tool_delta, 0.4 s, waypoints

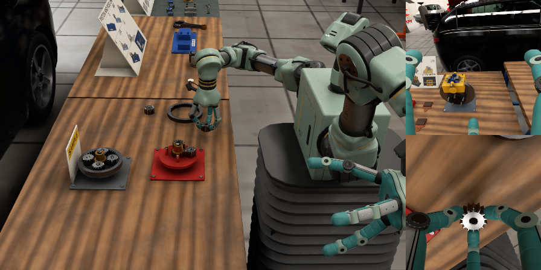R 28 880 1442, 0 100 0, 97 0 26, 32, tips 0 -24 146, 21 12 146, -20 12 145. L 200 491 556, -98 19 -5, -13 -44 89, 142, tips 0 82 147, 71 -41 147, -71 -41 147. Base. Camera 1793, 1 54 84, 100 -2 0

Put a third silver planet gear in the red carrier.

R468475400500500526486t500515493i483487490m516491492 L500500500500500500500 B500500500
